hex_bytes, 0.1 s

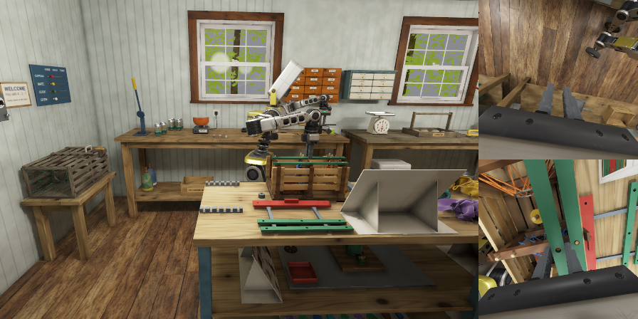R 364 355 1289, 0 100 0, 4 0 -100, 25. L 669 311 2089, 0 100 0, -100 0 -3, 19. Base. Camera 1403, 0 28 96, 100 -1 0

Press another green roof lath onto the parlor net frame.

801800814800800800FF5800800800800800800D40800800800
